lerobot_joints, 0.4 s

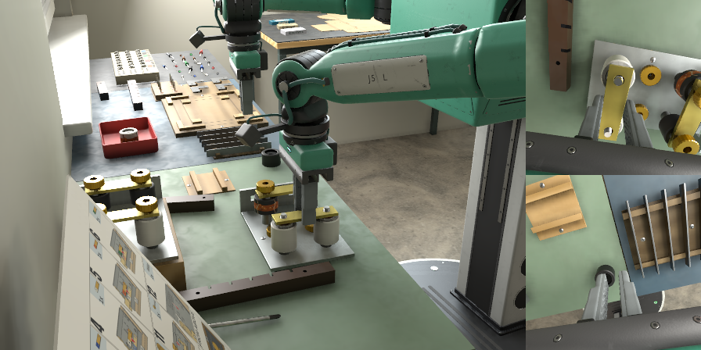R joints 91 40 -86 117 93 -93 88, 496 -134 123, 0 1 -100, -19 -98 -1, 15. L joints 105 49 -112 112 95 -77 54, 540 240 72, 0 0 -100, -10 -99 0, 25. Torso joints 488. Base. Camera 879 964 504, -32 -85 -42, -93 37 -3
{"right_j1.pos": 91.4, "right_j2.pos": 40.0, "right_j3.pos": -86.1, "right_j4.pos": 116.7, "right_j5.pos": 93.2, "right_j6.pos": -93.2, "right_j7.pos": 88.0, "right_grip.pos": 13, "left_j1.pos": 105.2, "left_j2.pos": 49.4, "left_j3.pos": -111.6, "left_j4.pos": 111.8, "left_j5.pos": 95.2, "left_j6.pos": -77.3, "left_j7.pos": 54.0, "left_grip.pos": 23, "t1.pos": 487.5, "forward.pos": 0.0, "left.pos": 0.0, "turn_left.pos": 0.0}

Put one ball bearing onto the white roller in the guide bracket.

{"right_j1.pos": 91.4, "right_j2.pos": 40.0, "right_j3.pos": -86.1, "right_j4.pos": 116.7, "right_j5.pos": 93.2, "right_j6.pos": -93.2, "right_j7.pos": 87.9, "right_grip.pos": 13, "left_j1.pos": 104.9, "left_j2.pos": 49.5, "left_j3.pos": -111.6, "left_j4.pos": 111.8, "left_j5.pos": 94.9, "left_j6.pos": -77.1, "left_j7.pos": 53.9, "left_grip.pos": 15, "t1.pos": 487.5, "forward.pos": 0.0, "left.pos": -0.1, "turn_left.pos": 0.0}
